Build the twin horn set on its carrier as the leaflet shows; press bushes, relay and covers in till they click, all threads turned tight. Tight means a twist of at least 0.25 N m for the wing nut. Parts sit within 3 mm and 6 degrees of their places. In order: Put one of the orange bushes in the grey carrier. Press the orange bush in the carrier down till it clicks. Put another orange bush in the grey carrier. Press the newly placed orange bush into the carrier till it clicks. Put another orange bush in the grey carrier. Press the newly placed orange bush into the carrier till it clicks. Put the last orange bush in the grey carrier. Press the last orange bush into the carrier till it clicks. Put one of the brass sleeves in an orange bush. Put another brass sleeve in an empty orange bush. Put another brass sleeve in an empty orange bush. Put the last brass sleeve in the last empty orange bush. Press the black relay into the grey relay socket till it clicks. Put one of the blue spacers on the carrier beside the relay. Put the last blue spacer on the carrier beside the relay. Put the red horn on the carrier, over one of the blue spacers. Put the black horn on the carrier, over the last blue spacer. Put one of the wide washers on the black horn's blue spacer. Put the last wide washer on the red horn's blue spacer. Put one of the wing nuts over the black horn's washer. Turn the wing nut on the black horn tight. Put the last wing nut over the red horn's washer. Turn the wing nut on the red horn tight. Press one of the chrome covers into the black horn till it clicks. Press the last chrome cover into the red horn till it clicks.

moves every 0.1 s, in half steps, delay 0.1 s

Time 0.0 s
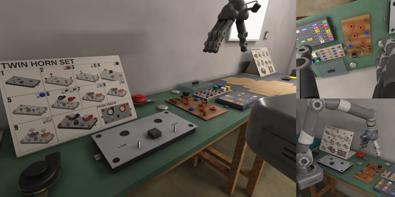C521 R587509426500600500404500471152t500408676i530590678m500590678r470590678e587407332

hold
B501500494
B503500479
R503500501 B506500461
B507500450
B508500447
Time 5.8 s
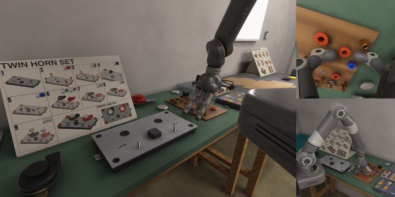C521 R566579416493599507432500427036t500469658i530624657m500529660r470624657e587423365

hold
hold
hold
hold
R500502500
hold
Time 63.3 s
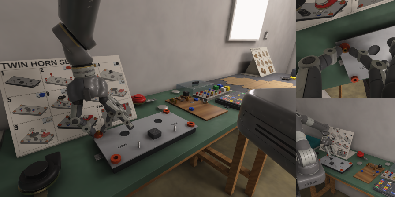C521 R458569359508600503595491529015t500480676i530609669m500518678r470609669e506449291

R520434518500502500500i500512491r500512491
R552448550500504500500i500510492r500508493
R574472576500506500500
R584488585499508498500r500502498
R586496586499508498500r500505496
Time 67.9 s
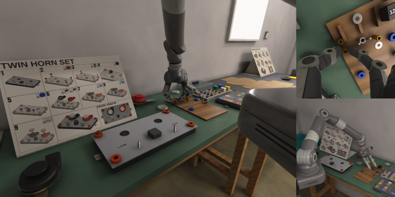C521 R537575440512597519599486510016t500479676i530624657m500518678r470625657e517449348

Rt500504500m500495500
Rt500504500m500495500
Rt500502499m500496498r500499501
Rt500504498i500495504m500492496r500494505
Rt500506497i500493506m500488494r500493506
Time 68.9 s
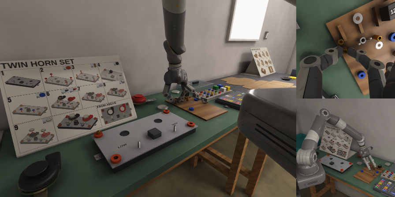C521 R537575440512597519598486510007t500483675i530613666m500513677r470613666e519447349

R500498500i500492505r500492505e543470522
Ri500492505r500492505e540474520
Ri500492505r500492505e539476521
Ri500493504r500493504e539480521
Re539482521
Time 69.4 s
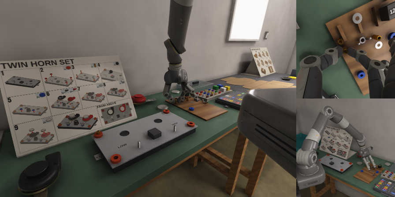C521 R537575440512597519599486510007t500483675i530600674m500513677r470600674e533439356

Re538484519
Re538486519
R500500500e538488519
R500490500e533486513
R500472500
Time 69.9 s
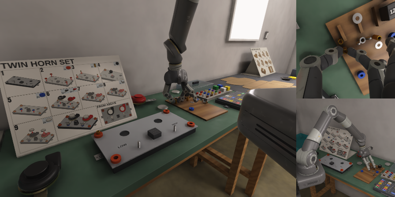C521 R537575440512597519599486510007t500483675i530597676m500513677r470597676e541435360

R499456498
R498442494
R488442475
R466456436
R448476407
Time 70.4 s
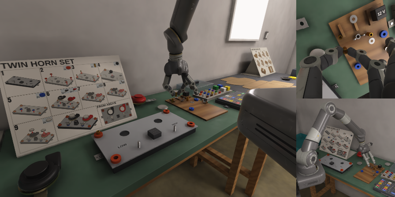C521 R536563437512598519599486510007t500483675i530597676m500513677r470597676e545428355

R441490394
R442498392
R442500392
R440502393
R440502393
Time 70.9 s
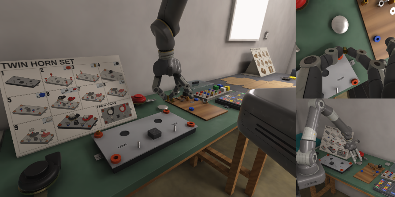C521 R521560409512597519599486510007t500483675i530597676m500513677r470597676e540420335

R442500392
R442500392
R442500392
R440500393e494494448
R440500393
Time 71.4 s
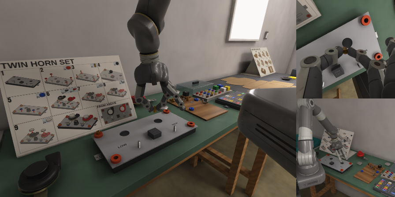C521 R504560379512597519599486510007t500483675i530597676m500513677r470597676e536417317

R442500394
R442500392
R440500393
R443502396
R445506399
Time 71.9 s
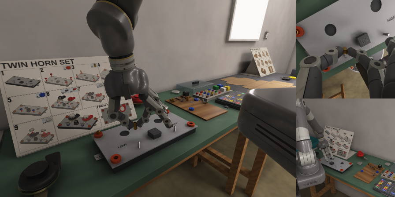C521 R488560349512597519598486510007t500483675i530597676m500513677r470597676e534417302

R457514418
R472526447
R486528475
R495514493
hold
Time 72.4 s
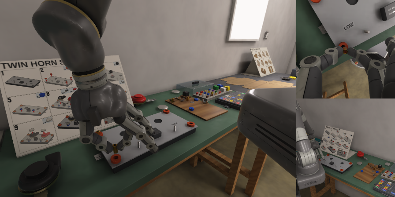C521 R477565331512597519598486510007t500483675i530597676m500513677r470597676e528422293

hold
hold
hold
R502504499500500504500
R503508501499500509500
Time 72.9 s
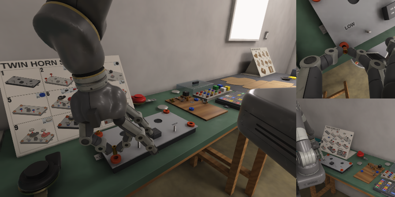C521 R477565331512597519599486510007t500483675i530597676m500513677r470597676e528422293

R503508501
R503508501500500504500
R500510500
R500508500
R500508500t500508497m500491497r500499500
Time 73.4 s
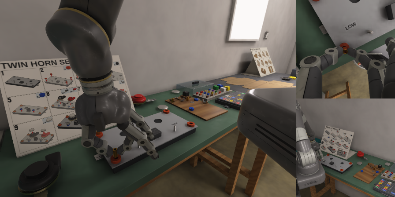C521 R478568331507598519599491510007t500483675i530597676m500513677r470597676e529422294

R500508500
R500506500
Rt500507497r500498500
hold
hold
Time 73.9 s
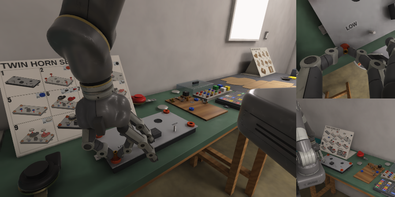C521 R478569331507598519599491510007t500483675i530597676m500514678r470595676e528423294

Rt500504499m500494498r500501500
Rt500501500m500499500
Rt500498500m500501500
Rt500497500m500503500
hold
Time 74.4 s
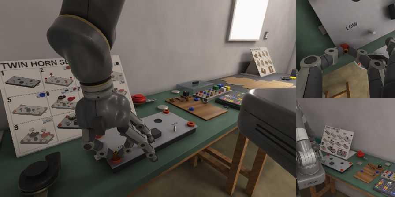C521 R478569331507598519599491510009t500483675i530597676m500515678r470595676e528423294

hold
Ri500511494m500502500r500512494
Ri500516490r500519489
R502484499t500499500i500516490r500522486
R503452501i500515489m500501500r500516489
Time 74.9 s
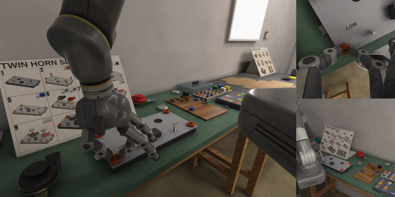C521 R478569331507598519599491510014t500480675i530605671m500518678r470605671e528423294

R510434520500504500500i500513490r500511491
R528442560497512499500r500507495
R544464594496518500500i500506495
R552486608496520500500r500503498
R555498610496520500500
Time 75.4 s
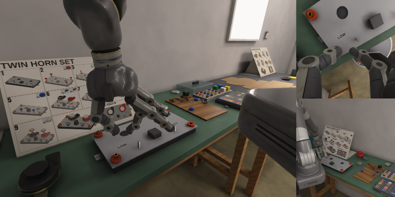C521 R483556342508598516600491502016t500479675i530623658m500519678r470624658e537416300

R553500610496522500500
R553500612496522500500
R553500612496522500500
R555500611496522501500
R553500612496520501500
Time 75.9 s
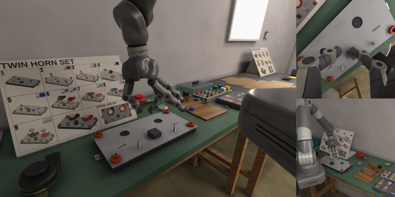C521 R498556373511599509598491482016t500479675i530624657m500519678r470625657e537416316

R555498610496522501500
R555500610496522501500
R555500611496522501500
R555500611496522501500
R553500610497520503500
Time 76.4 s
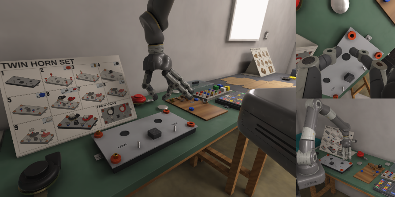C521 R513556404511599503592491463016t500479675i530624657m500519678r470625657e537422334

R553500610497520503500
R555500611497522503500
R555502610497522503500
R549512597497520503500
R536528574499514503500
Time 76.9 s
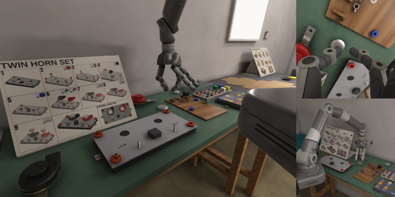C521 R528556434508600496583491445016t500479675i530624657m500519678r470625657e539433356

R523542547501508502500
R511548522
R502538506
R497518499
R499504498
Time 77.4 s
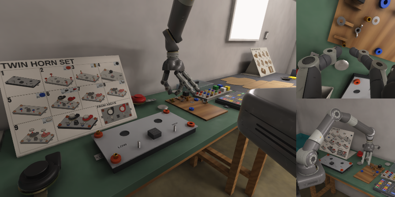C521 R534566446507600494579491439016t500479675i530624657m500519678r470625657e539444367

R502500499500500500500
hold
R500500500
R499506498
R500518500
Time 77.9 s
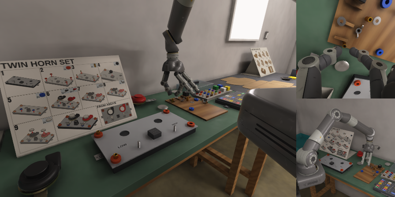C521 R534567446507600495579491439016t500479675i530624657m500519678r470625657e539444367

R502528499
R500528500e503512512
R500524500
R503518501
R500512500
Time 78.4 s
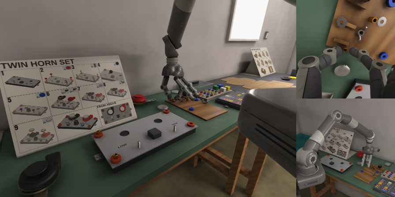C521 R534573446507600494579491439016t500479675i530624657m500519678r470625657e539447370

hold
hold
hold
Rt500504500m500495500
hold
Rm500495500
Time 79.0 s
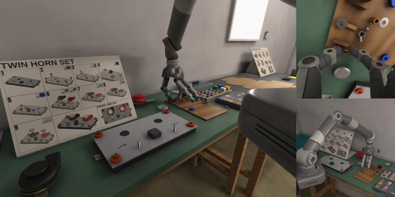C521 R534575446507600495579491439015t500480675i530624657m500518678r470625657e539448370

Rt500504501m500494500
Rt500501499m500496498
Rt500504498i500495504m500492496r500497503
Rt500507496i500493506m500488494r500492506
Ri500493506m500490496r500492507
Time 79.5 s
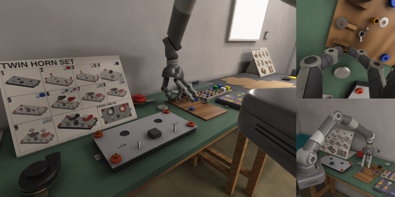C521 R534575446507600495579491439008t500482676i530624658m500513678r470624657e539448370

R500492500i500492506m500490496r500492506
R500474500t500507498i500492506r500492506
R498456494i500492506r500492506
R495448483500498500500i500492505r500492505
R488454460500482500500i500492505r500492505
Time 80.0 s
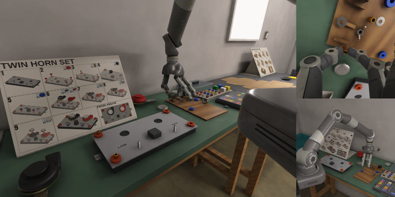C521 R534570445507600495579492439007t500483675i530612667m500513678r470612667e540445368

R477472427499450498500i500492505r500495503
R466488399499426498500i500492504r500494503
R461498386500422500500
R464500389500426500500
R470500398499428498500t500507497i500496502r500495502
